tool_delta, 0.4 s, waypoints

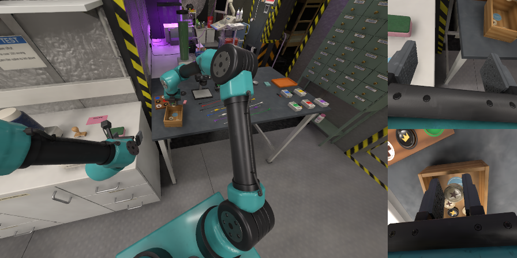R -130 516 693, -3 96 29, 100 1 6, 29. L -294 455 361, -8 39 92, 100 0 9, 94. Camera 604, 0 75 66, 100 0 0

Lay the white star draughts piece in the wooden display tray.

R633427551511511471495
